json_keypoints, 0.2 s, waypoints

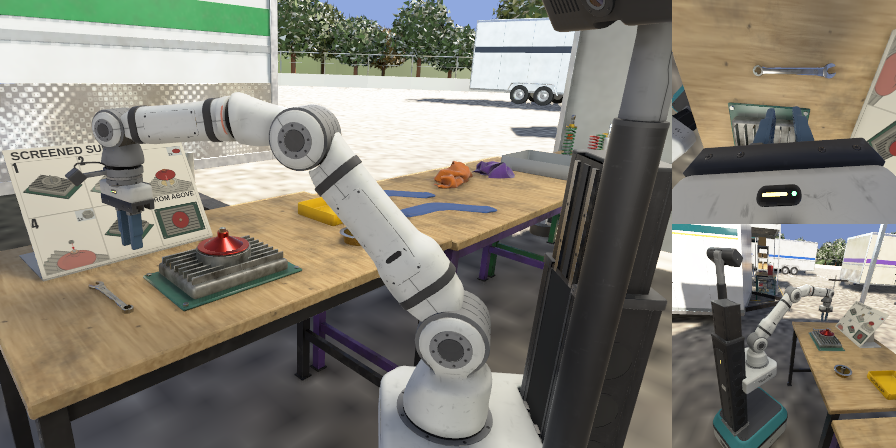R 680 -148 119, 0 0 -100, 85 -53 0, 24. Base. Camera 213 685 461, 7 -94 -32, -100 -8 3
{"arm": {"points": [680.3, -148.7, 239.1, 661.8, -136.5, 119.1, 699.2, -160.1, 119.1]}, "base": [0.0, 0.0, 0.000]}

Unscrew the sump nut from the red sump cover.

{"arm": {"points": [671.6, -159.4, 249.1, 657.2, -142.1, 129.2, 685.5, -176.0, 129.0]}}
